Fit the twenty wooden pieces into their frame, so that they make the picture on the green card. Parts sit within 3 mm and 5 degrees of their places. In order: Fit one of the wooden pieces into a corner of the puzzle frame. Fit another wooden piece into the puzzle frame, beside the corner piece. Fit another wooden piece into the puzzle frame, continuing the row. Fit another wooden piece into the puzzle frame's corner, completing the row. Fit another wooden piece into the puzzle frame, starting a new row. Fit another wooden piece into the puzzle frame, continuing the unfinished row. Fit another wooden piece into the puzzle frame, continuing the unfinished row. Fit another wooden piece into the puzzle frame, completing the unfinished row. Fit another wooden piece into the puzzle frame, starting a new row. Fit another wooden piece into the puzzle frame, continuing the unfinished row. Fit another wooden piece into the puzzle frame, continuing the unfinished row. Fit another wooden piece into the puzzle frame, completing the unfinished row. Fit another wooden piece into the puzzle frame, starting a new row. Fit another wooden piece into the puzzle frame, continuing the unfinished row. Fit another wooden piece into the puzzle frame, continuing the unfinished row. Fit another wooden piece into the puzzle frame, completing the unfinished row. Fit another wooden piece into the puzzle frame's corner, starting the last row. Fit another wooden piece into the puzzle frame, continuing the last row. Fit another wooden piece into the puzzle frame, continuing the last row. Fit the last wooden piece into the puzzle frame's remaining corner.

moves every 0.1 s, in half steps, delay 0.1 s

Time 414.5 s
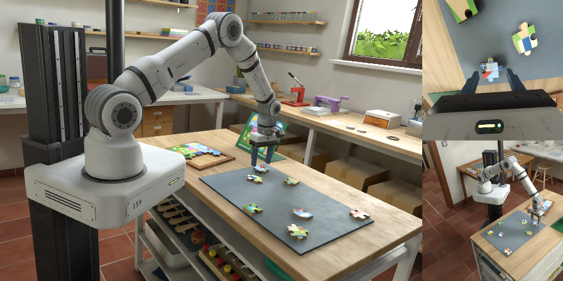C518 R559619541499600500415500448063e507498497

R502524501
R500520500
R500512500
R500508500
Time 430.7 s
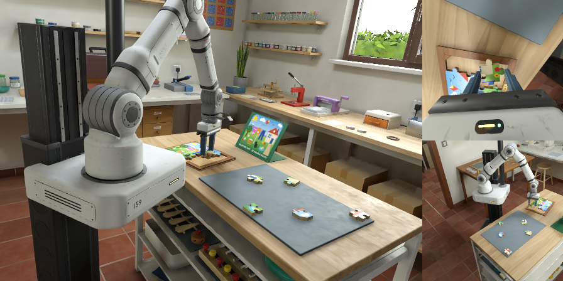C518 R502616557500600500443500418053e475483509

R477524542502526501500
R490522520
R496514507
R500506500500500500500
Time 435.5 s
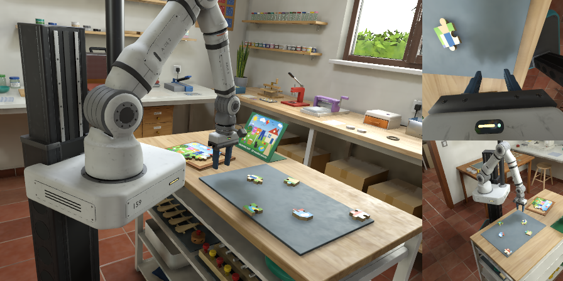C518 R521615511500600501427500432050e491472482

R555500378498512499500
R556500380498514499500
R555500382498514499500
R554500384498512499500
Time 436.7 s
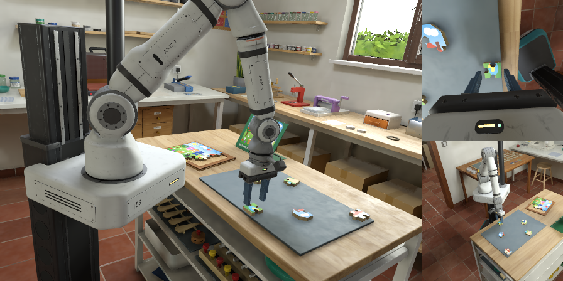C518 R542619462500600500416500446050e506474455

hold
hold
R499510502
R499520502500502500500
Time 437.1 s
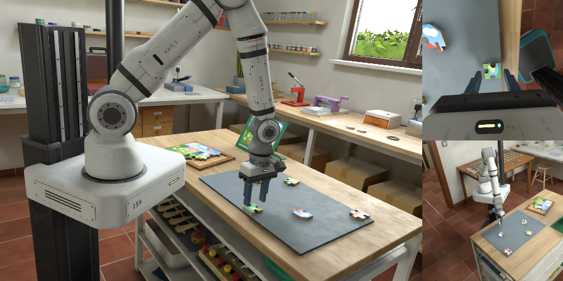C518 R542620462500600500416500446050e507475455

R499524502
R500520500
R500514500
R500508500
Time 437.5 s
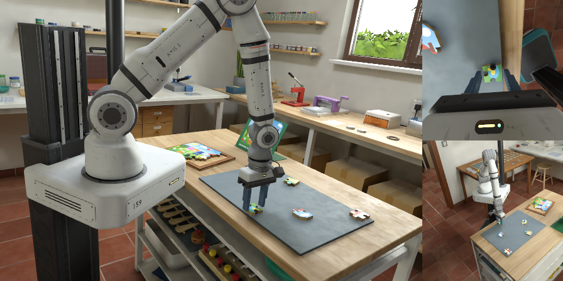C518 R542624462500600500416500446050e510478456

R500504500
hold
hold
R500500500500500500460
R500500500500500500460
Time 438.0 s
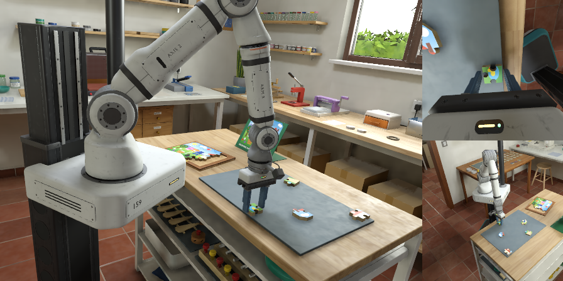C518 R542625462500600500416500446050e511478456

R500500500500500500460
R500500500500500500460
R500500500500500500490
R500500500500500500490
R500500500500500500490
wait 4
R500486500
R498470504
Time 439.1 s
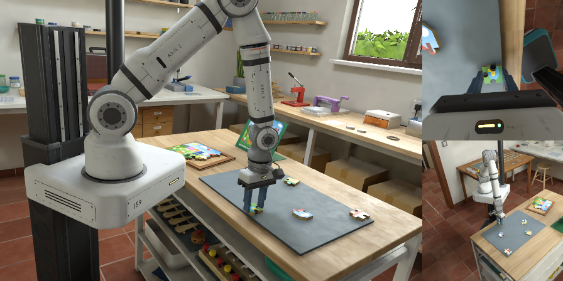C518 R542625462500600500416500446043e510478456

R488458519500498500500
R477456540499496502500
R460466574499492502500
R444478602500490500500
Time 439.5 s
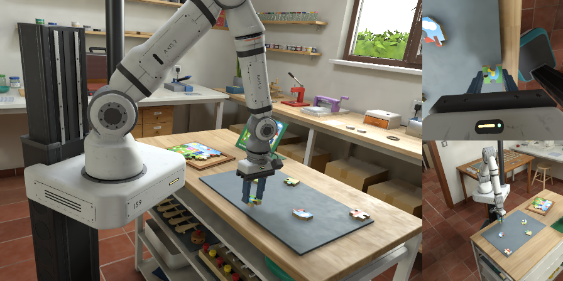C518 R539617468500600499417500445043e502472460

R432490618502488501500
R429496623502486501500
R430500626502486501500
R431502628502486501500
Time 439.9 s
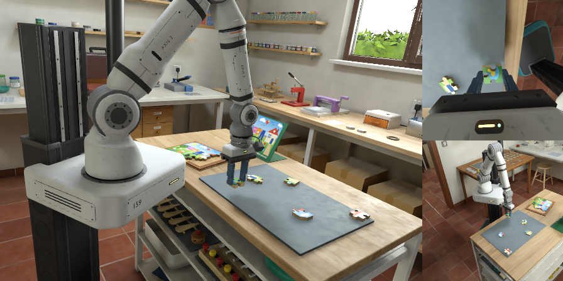C518 R526615492500600499422500438043e493471476

R431500628502488501500
R430500626502490501500
R430500626502492501500
R430502626502492501500
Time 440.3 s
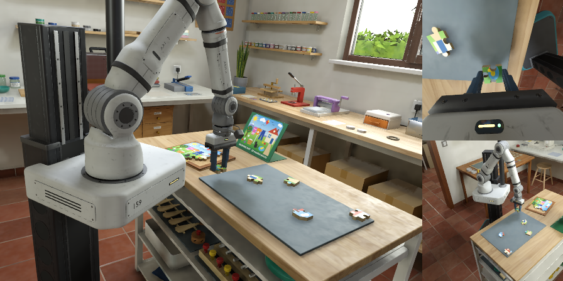C518 R514615515501600499427500432043e485472487

R431502627502494501500
R432502625
R439506612
R447512596
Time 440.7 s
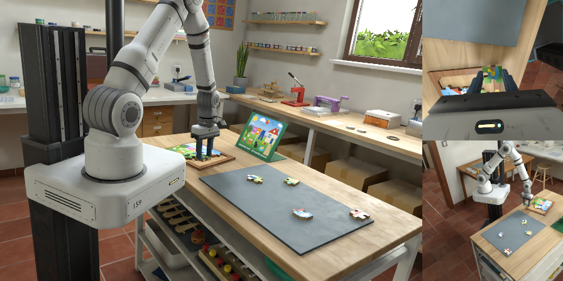C518 R498615544501600500429500429043e473478503

R463520569
R477524545
R490522520
R496514507
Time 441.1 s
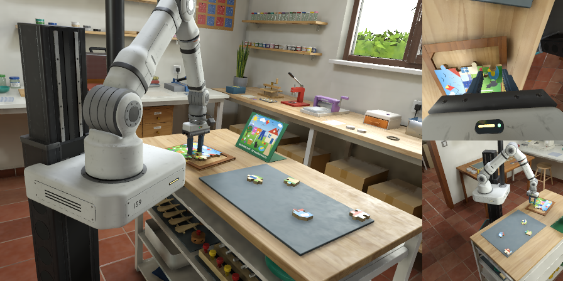C518 R492618556500600500429500429043e471482509

hold
R500502500
hold
hold
hold
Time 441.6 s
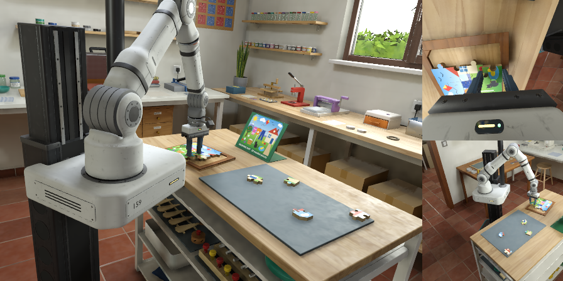C518 R491620557500600500429500429043e471484511

R500504500
R500506500
R500508500500498500500
R500506500
R500504500
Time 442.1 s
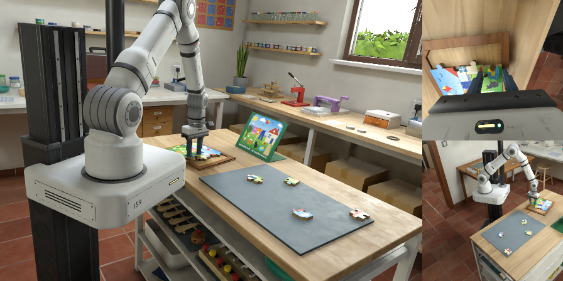C518 R491622557500600500430500429043e471484511

R500504500
hold
R500504500
hold
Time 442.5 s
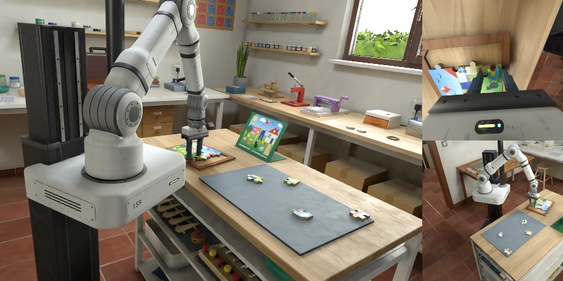C518 R491622557500600500430500429043e471485512

R500504500
hold
hold
hold
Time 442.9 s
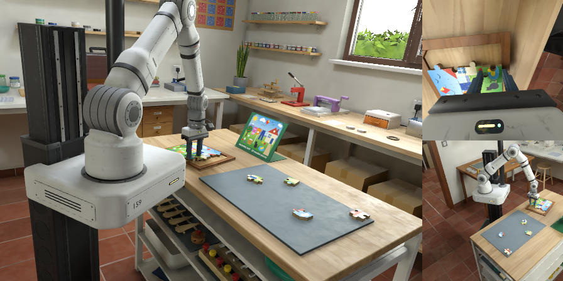C518 R491623557500600500430500429043e472485512

hold
R500500500
R500502500
R500504500
R500506500
hold
R500502500
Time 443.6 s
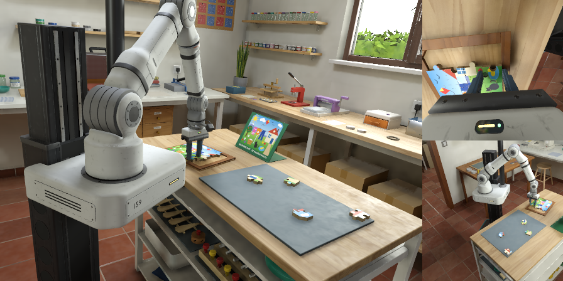C518 R491624557500600500430500429043e472486513

R500500500500500500510
R500500500500500500507
hold
hold
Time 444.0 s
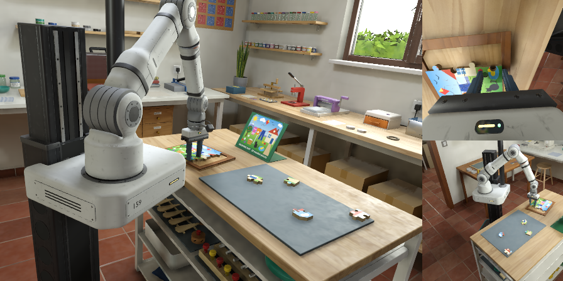C518 R491624557500600500430500429052e472486513

hold
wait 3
R500488500
R503474499
R517462493500492500500
